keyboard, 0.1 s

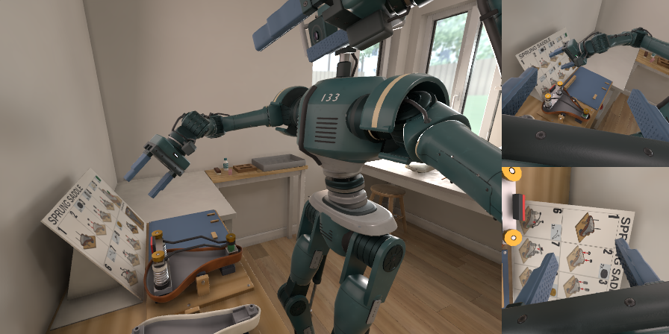R -275 199 551, -59 64 -49, -40 -76 -52, 70. L 59 -69 357, -67 32 67, 71 2 70, 110. Base. Camera 480, -1 28 96, 100 2 0

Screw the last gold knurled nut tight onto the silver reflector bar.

esc
